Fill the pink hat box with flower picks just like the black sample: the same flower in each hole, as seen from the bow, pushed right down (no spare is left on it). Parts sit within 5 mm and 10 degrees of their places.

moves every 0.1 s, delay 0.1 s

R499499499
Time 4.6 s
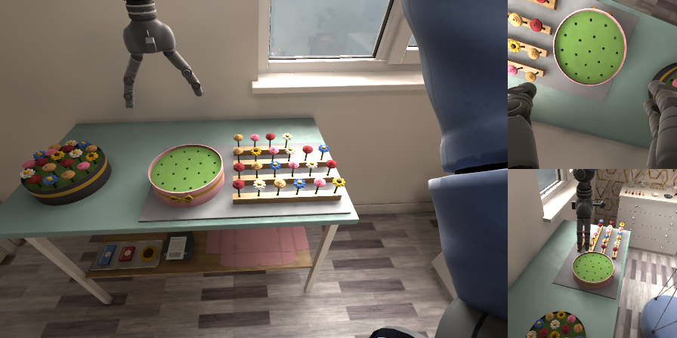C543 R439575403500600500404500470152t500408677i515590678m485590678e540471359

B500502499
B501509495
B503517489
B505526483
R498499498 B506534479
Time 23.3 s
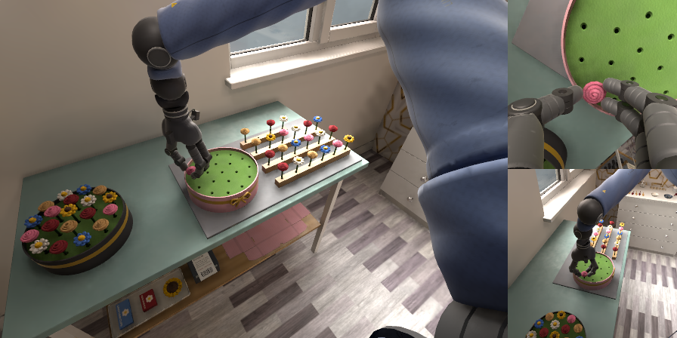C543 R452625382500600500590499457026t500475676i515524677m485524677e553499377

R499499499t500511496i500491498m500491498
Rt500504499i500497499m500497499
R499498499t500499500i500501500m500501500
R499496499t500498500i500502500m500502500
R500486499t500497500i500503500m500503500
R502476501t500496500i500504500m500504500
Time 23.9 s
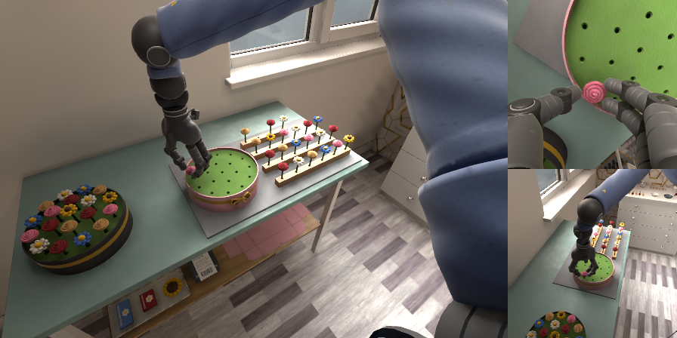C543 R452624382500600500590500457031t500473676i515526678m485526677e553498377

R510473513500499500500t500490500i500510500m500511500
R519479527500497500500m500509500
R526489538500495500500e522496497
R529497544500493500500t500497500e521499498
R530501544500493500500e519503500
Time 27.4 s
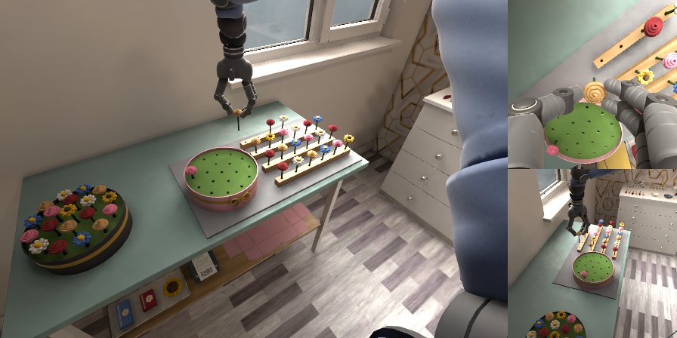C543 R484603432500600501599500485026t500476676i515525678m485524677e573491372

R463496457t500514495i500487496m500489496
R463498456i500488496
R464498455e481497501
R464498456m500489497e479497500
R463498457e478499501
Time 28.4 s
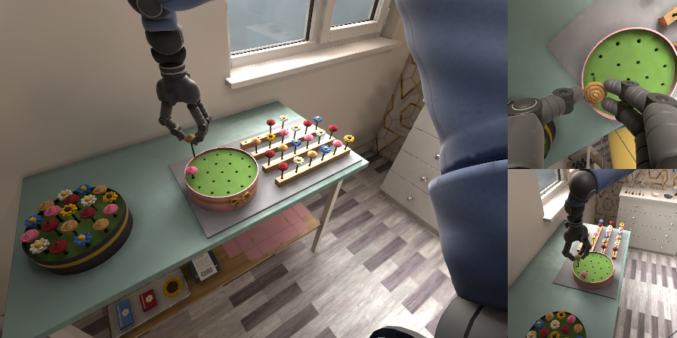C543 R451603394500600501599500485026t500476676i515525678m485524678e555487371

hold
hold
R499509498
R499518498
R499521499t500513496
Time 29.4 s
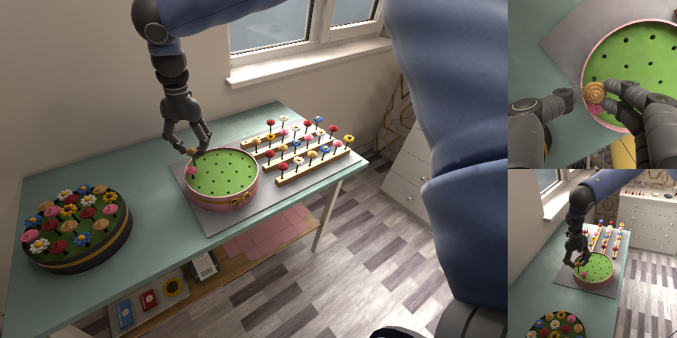C543 R451616394500600500599500485026t500476676i515525677m485524678e553495375

R500521499t500512496e497512506
R500517499
R500510498
hold
hold
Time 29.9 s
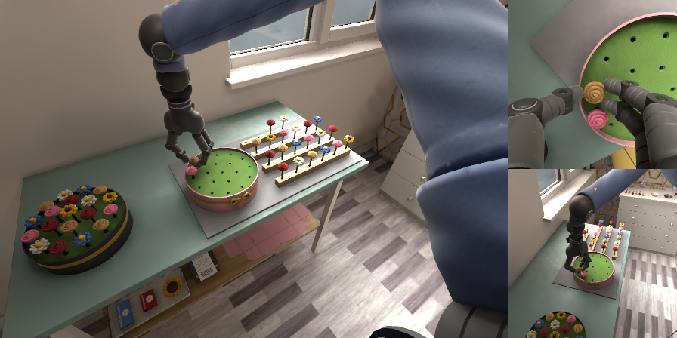C543 R451625394500600500599500485026t500476676i515525678m485524677e552500377

hold
Rt500509497i500492498m500493498
R500500499t500503499i500497499m500497499
Rt500499500i500501500m500501500
R499497499t500498500i500502500m500502500
R499487499t500497500i500503500m500503500
R502477499t500496500i500504500m500504500
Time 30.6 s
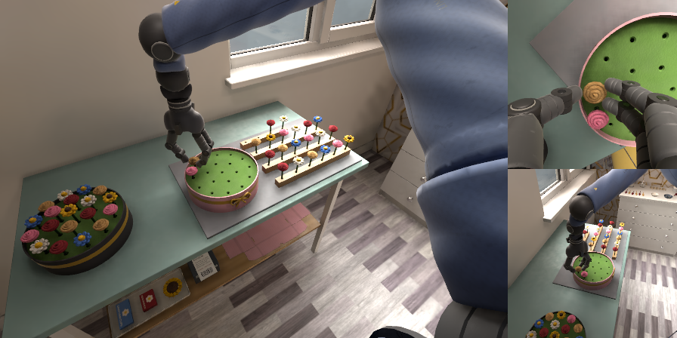C543 R451624394500600500599500485030t500474676i515526678m485526678e552499377

R515473503500501500500t500489500i500510500m500511500
R529475509500502500500m500509500
R542486514500504500500e538494495
R548496516500505500500e541500496
R551500516500505499500e543504496
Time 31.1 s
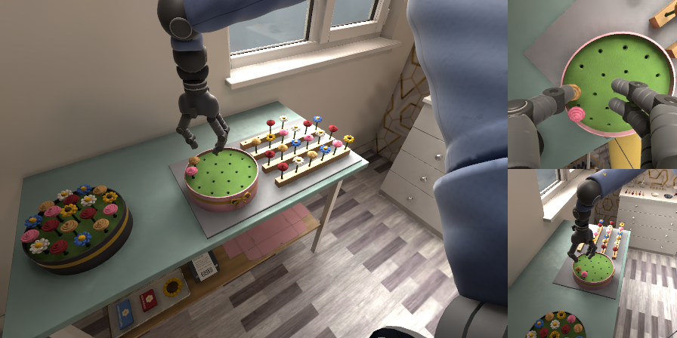C543 R465614399499600500598501481051t500463676i515536678m485536678e564494374

R551500516500505499500e543505495
R551500516500506499500e543505494
R551499516500506500500e542506493
R551500516500505499500e540507492
R552500516500505499500e539508491
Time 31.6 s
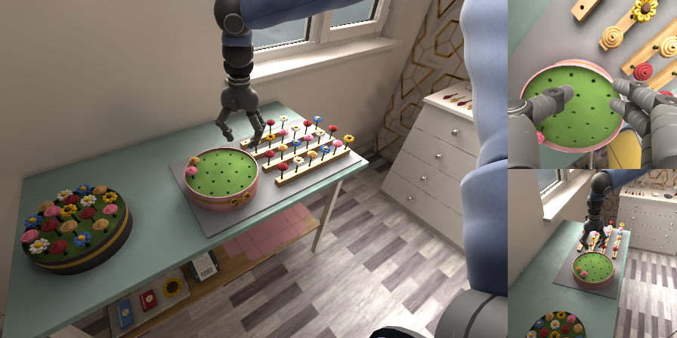C543 R492615408499600500596501472052t500462676i515537678m485536678e588495371

R552501516500505499500e538508490
R551500516500505499500e537507489
R551500516500505499500e535507488
R550500516501505499500e533509488
R549503515501505499500e531510489
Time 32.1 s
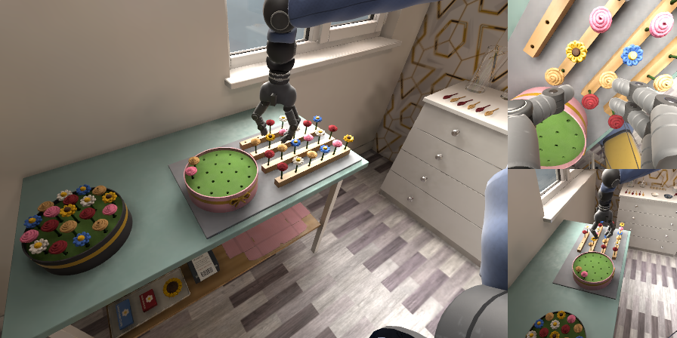C543 R520616417499600499593500463052t500462676i515537678m485536678e609499365

R543505514500505499500e526511491
R531511510500504499500e517512496
R516514505500503499500e510512500
R505509501e503507502
hold
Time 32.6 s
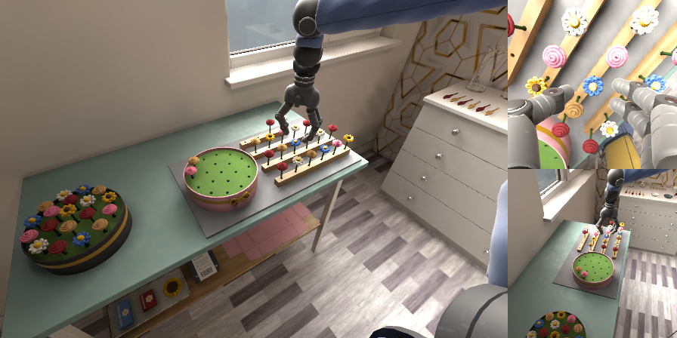C543 R537621423500600499590500456052t500462676i515537678m485536678e620504360

hold
hold
R498509497t500503500i500496500m500496500
R496519495t500511500i500488500m500489500
R497516496t500511500m500489500
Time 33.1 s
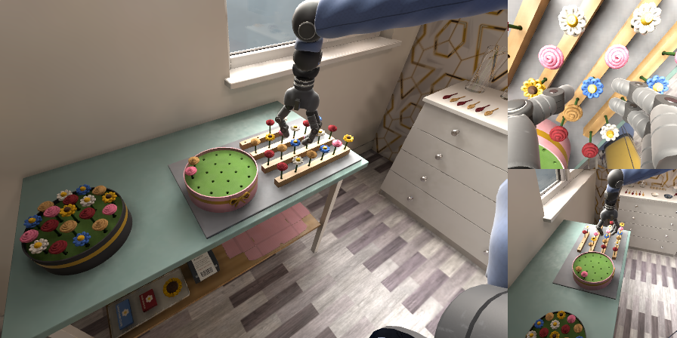C543 R536626422500600499590500456045t500466676i515533678m485533678e620506362

R498507498t500511500i500489500m500490500
Rt500504499i500496499m500496499
Rt500510496i500492497m500492497
Rt500517493i500485495m500488496
R500497499t500518493i500484495m500488496
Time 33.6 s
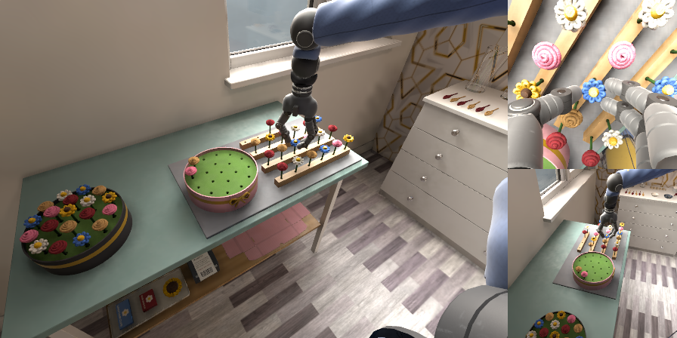C543 R536628422500600500590500456027t500475675i515526678m485523676e620507362

R500487499t500516494m500490497
R499474498t500512497i500488497m500493499
R497460498e500483492
R492453497m500493498e496478492
R481453495t500513496i500487496m500492497e487477496
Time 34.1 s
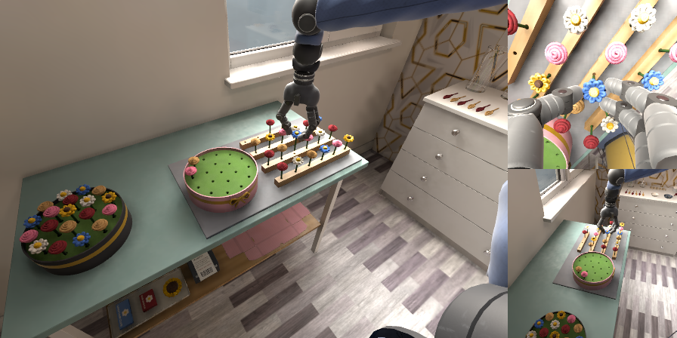C543 R536616422500600500590500456026t500475676i515526678m485522677e621503360

R468461493t500514495i500486496m500491497e478480502
R456475490t500516494i500484495m500489497e470484508
R449487488500500500500t500514495i500485495m500491497
R447495488t500511496i500487496m500493498
R447498487i500488497
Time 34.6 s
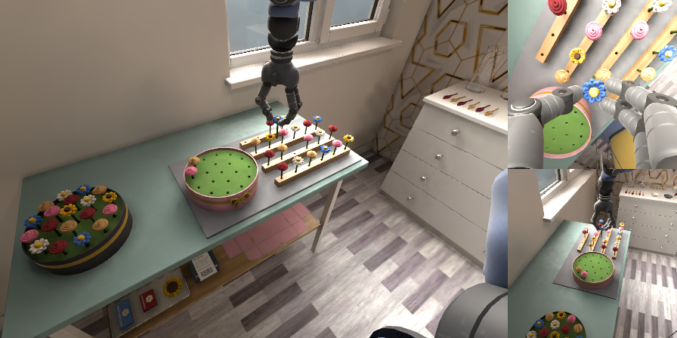C543 R516602418500600500590500456026t500475676i515526678m485521677e608492361

R447499487t500510497i500489497m500494498e461497514
R447499487t500511497i500488497e460497513
R446499487e459498512
R445499487
R447498487t500511497i500489497
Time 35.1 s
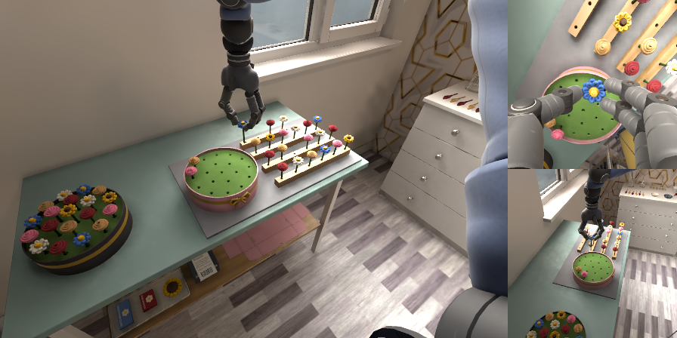C543 R487602411500600500590500456026t500475676i515526678m485521677e587490368

R448498487t500509497i500490497m500495499
R449499488m500496499
R452500488e460502506
R463503491t500508497e469503504
R475505493t500509497e480505504
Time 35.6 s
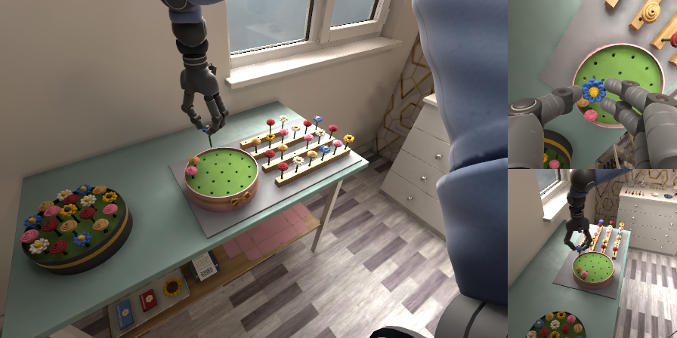C543 R461602405501600500590499456027t500475676i515526678m485522677e564490372

R488504496
hold
hold
hold
R498508497
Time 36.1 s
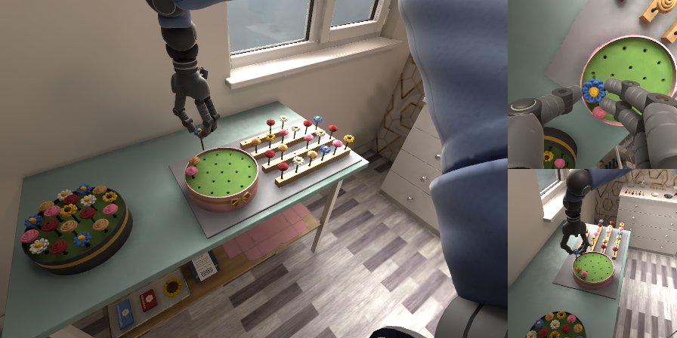C543 R457604404500600500590500456027t500475676i515526678m485522677e558490373

R497517496
R497521497
R498518498
R499515498
R500515498
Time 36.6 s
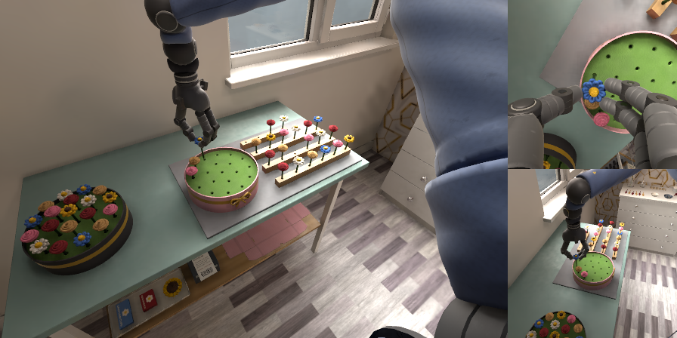C543 R456613404500600500590500456027t500475676i515526678m485522677e557495375

R500518499
R500521499
R500520500
R501517500e498511505
R500510499e499507503
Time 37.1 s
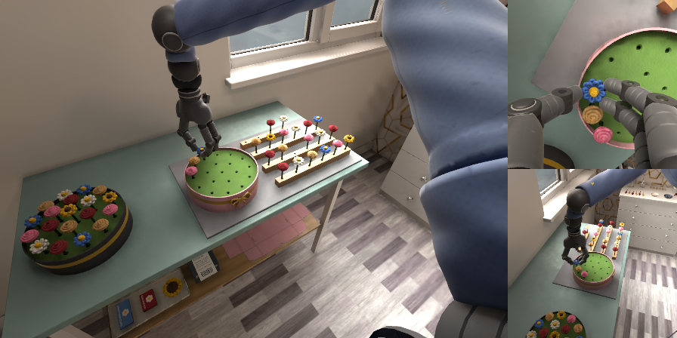C543 R456624404500600500590500456027t500475676i515526678m485522677e556501378

Re500503501
Rt500510497i500489497m500495498
Rt500512496i500488496m500493498
Rt500509497i500490497m500494498
R500500499t500503499i500497499m500498500
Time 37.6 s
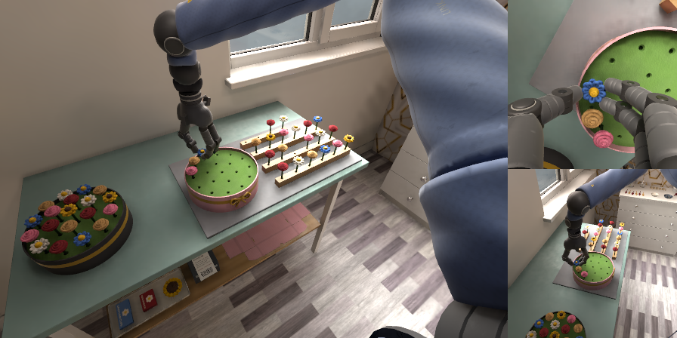C543 R456625404500600500590500456026t500475676i515526678m485521677e556502379

Rt500499500i500501500m500501500
Rt500498500i500502500m500503500
R499497499t500497500i500503500m500504500
R499487499t500496500i500504500m500505500
R502476499t500489500i500511500m500513501
R515472499t500491500i500508500m500511501
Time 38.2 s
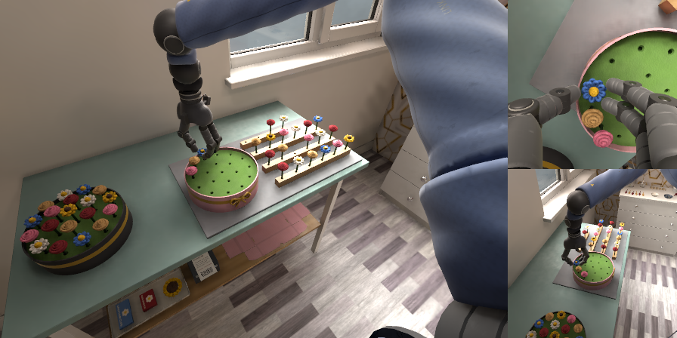C543 R457623404500600500590500456033t500471676i515529678m485525677e556501378

R531477499
R545486501i500501500
R552496502e546499494
R553501502m500501500e547501493
R552501501e546502491
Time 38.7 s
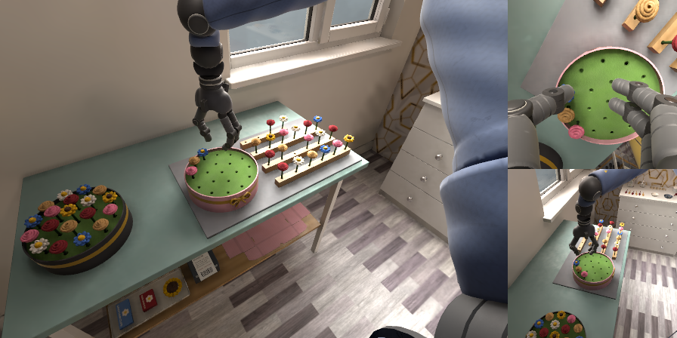C543 R474615405500600500590501456051t500462676i515537678m485536678e574496374

R554502501e547505490
R553501501e546506489
R552503501e544507488
R546507501e538508489
R531512500e525511495
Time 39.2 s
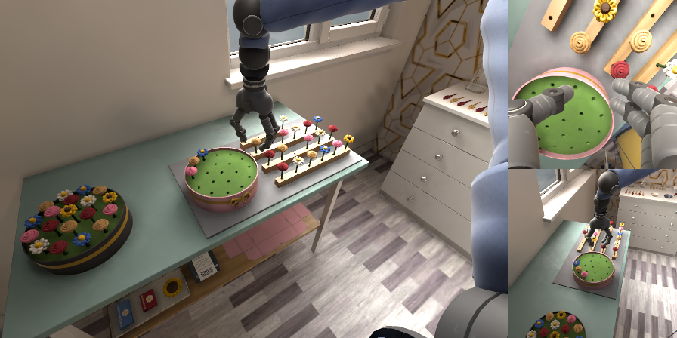C543 R502616406499600500590501456052t500462676i515537678m485536678e600498368

R517514500
R506510499
hold
hold
hold
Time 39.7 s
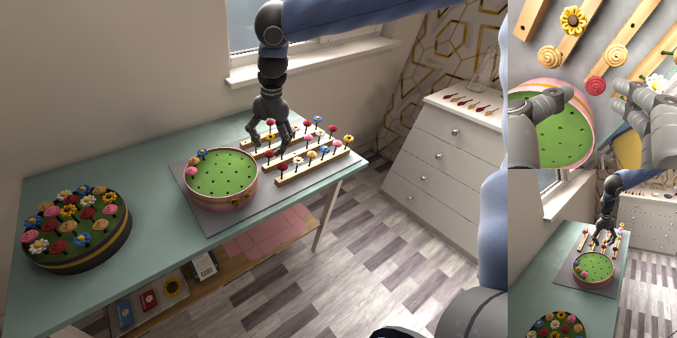C543 R512622406500600500590500456052t500462676i515537678m485536678e607502366

R500499499
R500501499t500503500i500496500m500496500
R500510498t500511500i500488500m500488500
R501517497i500488500
R501514498t500511500i500489500m500490500
